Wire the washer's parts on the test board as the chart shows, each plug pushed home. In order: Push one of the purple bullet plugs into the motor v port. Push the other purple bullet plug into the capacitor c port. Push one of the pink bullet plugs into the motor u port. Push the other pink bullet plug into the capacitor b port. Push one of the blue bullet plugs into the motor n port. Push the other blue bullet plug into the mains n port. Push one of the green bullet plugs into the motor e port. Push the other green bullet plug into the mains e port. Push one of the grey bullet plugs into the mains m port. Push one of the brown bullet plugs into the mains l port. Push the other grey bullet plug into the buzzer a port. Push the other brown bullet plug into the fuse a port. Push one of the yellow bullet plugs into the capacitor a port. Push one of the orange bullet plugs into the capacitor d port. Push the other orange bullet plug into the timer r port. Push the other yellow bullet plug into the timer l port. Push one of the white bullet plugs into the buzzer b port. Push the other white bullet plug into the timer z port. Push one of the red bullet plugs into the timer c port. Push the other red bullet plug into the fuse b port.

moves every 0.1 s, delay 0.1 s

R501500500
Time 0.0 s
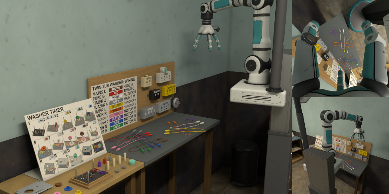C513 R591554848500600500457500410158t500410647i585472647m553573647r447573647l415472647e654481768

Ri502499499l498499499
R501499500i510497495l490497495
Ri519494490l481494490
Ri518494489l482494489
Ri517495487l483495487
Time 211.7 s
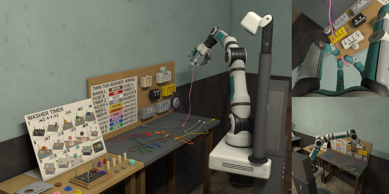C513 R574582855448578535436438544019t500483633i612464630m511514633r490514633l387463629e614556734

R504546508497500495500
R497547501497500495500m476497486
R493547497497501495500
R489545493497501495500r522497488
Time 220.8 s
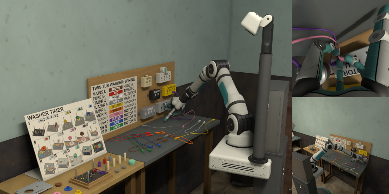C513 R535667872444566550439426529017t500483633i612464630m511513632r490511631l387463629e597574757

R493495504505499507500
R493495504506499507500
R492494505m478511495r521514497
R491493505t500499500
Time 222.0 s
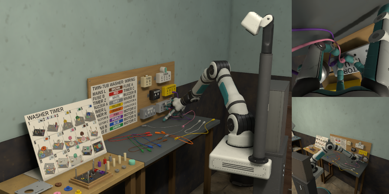C513 R534667873436555554447418522019t500483633i612464630m512514633r490514632l387463629e598576758

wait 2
R493498503t500495500m477515496r519518497
R495500501t500491500m480518496r516522497
R497500501t500488500m483522496r513525497
R497499501t500492500m486522496r512525497
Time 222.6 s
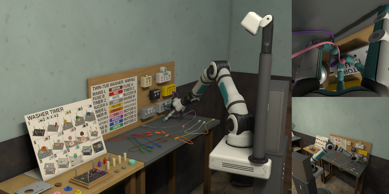C513 R534668873437555554447418522029t500476633i612464630m511519632r488519632l387463629e598576758

R497497501m487519497r511523498
R497496500i501498499m486518497r511521498
R497496500m486517498r512519499
R497495500i501496498m487515498r511516499
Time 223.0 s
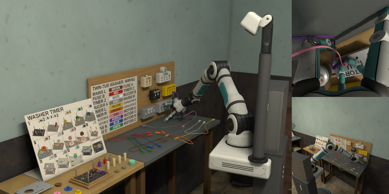C513 R535670872436556553448418524046t500470632i612468631m512528631r488531631l387463629e598576759

R497495500t500501500m487513499r511513499
R498494500m488512499r511511499
R500494498i501494497m489511499r511509499
R502493496i501493497m489510499r510505498
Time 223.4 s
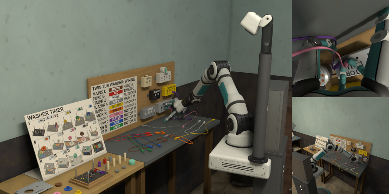C513 R536670872437556553448418524049t500471632i612468631m512529632r487535633l387463629e598576759

R507491493500499501500i502493496m490508499r509501498
R514492490496499503500i501497498m500497500r500493499
R518493486493500505500i500501500m507490501r494487500
R521494483492499505500t500501500m512490500r489487500
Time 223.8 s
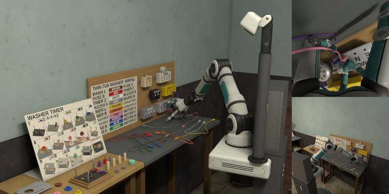C513 R540667868434556550452417528049t500472633i613461628m508532633r492534633l387463629e602572756

R527494477494496502500i500502501m508491500r492489500
R533495472496491498500m504494500r497493500
R531495469496483493500
R526496469495476489500r500498500
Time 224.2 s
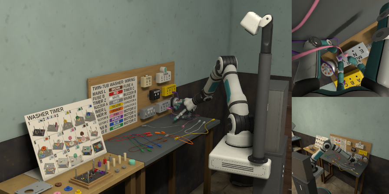C513 R552665858430559540448419529041t500472633i613463628m517523633r484524633l387463629e607568752

R520497472495471486500
R514497475496468484500
R509497477497467483500
R505497479499467483500
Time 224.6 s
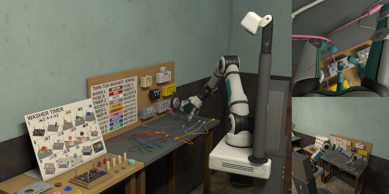C513 R560665844437577502423437501039t500472633i613463629m517522633r484522633l387463629e610569753

R501497481502467483500
R498498482504467484500
R497498482505466484500
R496498483507466485500
